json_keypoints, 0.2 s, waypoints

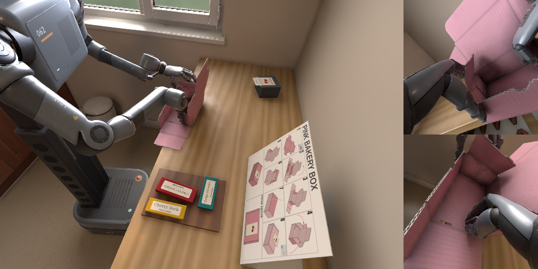R 488 109 867, -8 -7 -99, 43 90 -10, 0, tips 15 37 123, 24 51 123, 6 50 123, -13 50 121. L 478 301 934, 49 -3 -87, -87 4 -49, 96, tips 18 13 122, 29 -104 124, 6 -107 124, -18 -107 121. Base. Camera 587 -650 1605, 0 67 -74, 100 4 3
{"right": {"points": [497.8, 117.2, 986.6, 483.7, 100.0, 868.3, 492.3, 118.0, 866.3], "thumb": [15.4, 36.5, 123.1], "index": [23.9, 51.4, 122.8], "middle": [5.6, 50.0, 122.9], "ring": [-12.8, 50.1, 120.8]}, "left": {"points": [419.4, 304.8, 1038.8, 427.8, 303.6, 905.8, 528.7, 299.2, 962.7], "thumb": [18.0, 13.1, 121.9], "index": [28.8, -103.7, 124.3], "middle": [5.6, -107.1, 124.1], "ring": [-18.0, -107.2, 120.7]}, "base": [0.0, 0.0, 0.000]}

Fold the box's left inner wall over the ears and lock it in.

{"right": {"points": [501.1, 112.4, 966.1, 482.4, 93.5, 848.7, 490.9, 111.4, 846.1], "thumb": [18.2, 50.8, 118.6], "index": [23.8, 48.2, 121.6], "middle": [5.6, 47.2, 123.1], "ring": [-12.9, 49.7, 120.6]}, "left": {"points": [429.5, 305.5, 1036.7, 434.6, 303.1, 903.6, 534.9, 283.0, 958.3], "thumb": [17.7, 11.2, 122.7], "index": [28.8, -106.8, 123.2], "middle": [5.6, -107.6, 124.6], "ring": [-18.4, -107.7, 120.6]}}
